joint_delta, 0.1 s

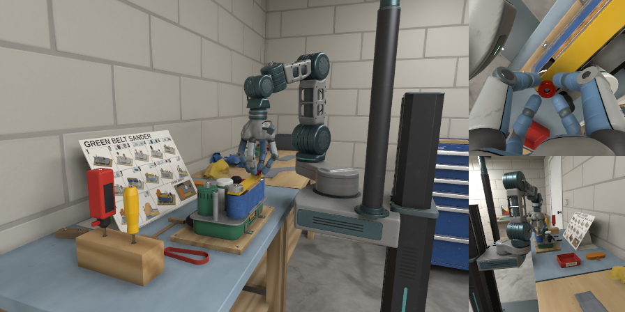R joints 43 -111 -5 119 0 66 66, 289 157 165, 0 0 -100, 100 4 0, 32, tips 0 -25 157, 25 0 157, 0 25 157, -26 0 157. Torso joints 573. Base. Camera -92 1059 370, 45 -88 -17, -89 -46 1

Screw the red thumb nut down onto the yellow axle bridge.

R468526482518499500222502t500499500i501500500m500501500r500500500 B500500500
